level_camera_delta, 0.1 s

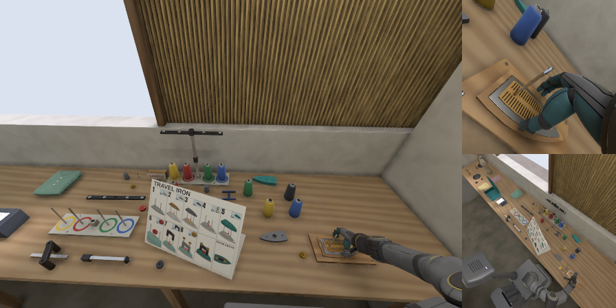R 463 750 372, 0 100 1, 6 -1 100, 63, tips 13 2 104, 17 77 105, 3 76 105. Base. Camera 1575, 0 59 81, 100 0 0

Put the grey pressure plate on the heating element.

R498444501500500500501t500500500i500500500m500501500 B500500500
